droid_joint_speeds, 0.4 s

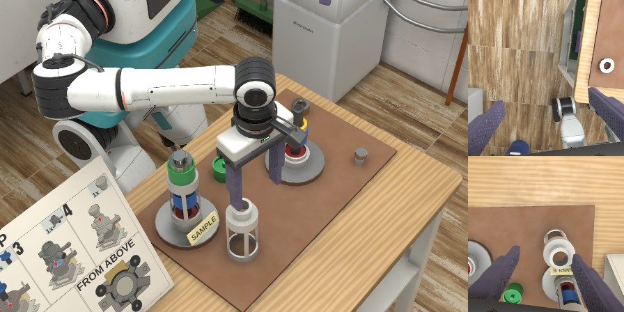R joints 124 50 -117 82 -69 93 -129, 508 -344 184, 0 0 -100, -39 -92 -1, 80. L joints 121 46 -95 99 114 -103 55, 430 220 242, 0 0 -100, 0 -100 0, 128. Torso joints 302. Base. Camera 864 -1067 1191, -32 58 -75, 89 46 -2

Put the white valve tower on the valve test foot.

[0.08, 0.19, -0.12, 0.17, -0.04, -0.05, -0.04, 0.38, 0.00, 0.00, 0.00, 0.00, 0.00, 0.00, 0.00, 0.00, -0.001, 0.000, 0.000, 0.000]
